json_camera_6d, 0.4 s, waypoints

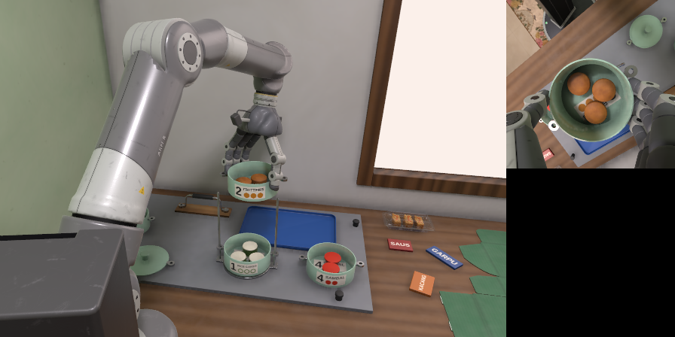R 1 13 1039, -15 97 21, -67 -25 70, 127, tips 0 -77 176, 30 67 179, 0 74 177, -30 69 178. Base. Camera 777, 1 -89 -45
{"arm": {"position": [0.001, 0.013, 1.039], "rotation": [-0.727, 0.031, -0.686, -0.669, -0.254, 0.698], "gripper": 0.127, "thumb": [0.000, -0.077, 0.176], "index": [0.030, 0.067, 0.179], "middle": [0.000, 0.074, 0.177], "ring": [-0.030, 0.069, 0.178]}, "base": [0.000, 0.000, 0.000]}

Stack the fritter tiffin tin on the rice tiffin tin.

{"arm": {"position": [-0.011, 0.033, 1.037], "rotation": [-0.730, 0.029, -0.682, -0.666, -0.252, 0.702], "gripper": 0.113, "thumb": [0.000, -0.055, 0.178], "index": [0.030, 0.057, 0.179], "middle": [0.000, 0.057, 0.179], "ring": [-0.030, 0.059, 0.179]}, "base": [0.000, 0.000, 0.000]}
